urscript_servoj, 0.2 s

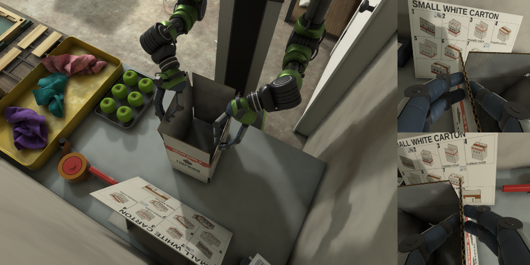R joints 4 -16 135 -134 71 -99, 506 -166 298, 75 1 -66, -11 -99 -13, 0, tips 0 -9 145, 12 6 147, -12 7 146. L joints -10 -4 121 55 -76 66, 551 21 297, 74 -35 -58, -37 -93 9, 0, tips 0 11 146, 12 -7 147, -12 -4 145. Torso joints 754. Base. Camera 890 47 1062, -42 -12 -90, -25 97 -1
servoj([0.0665, -0.2857, 2.3551, -2.3362, 1.2365, -1.7257]) # right
rq_move(255) # right
set_thumb([0.000, -0.009, 0.145]) # right
set_index([0.012, 0.006, 0.147]) # right
set_middle([-0.012, 0.007, 0.146]) # right
servoj([-0.1684, -0.0668, 2.1058, 0.9619, -1.3211, 1.1539]) # left
rq_move(255) # left
set_thumb([0.000, 0.011, 0.146]) # left
set_index([0.012, -0.007, 0.147]) # left
set_middle([-0.012, -0.004, 0.145]) # left
set_torso([0.754])
set_base([0.000, 0.000, 0.0000])

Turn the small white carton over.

servoj([0.0614, -0.2959, 2.3536, -2.3546, 1.1985, -1.7150]) # right
rq_move(254) # right
set_thumb([0.000, 0.003, 0.140]) # right
set_index([0.012, -0.004, 0.142]) # right
set_middle([-0.012, 0.000, 0.143]) # right
servoj([-0.1555, -0.0373, 2.0728, 0.9916, -1.3616, 1.1231]) # left
rq_move(254) # left
set_thumb([0.000, -0.003, 0.139]) # left
set_index([0.012, 0.004, 0.142]) # left
set_middle([-0.012, -0.002, 0.144]) # left
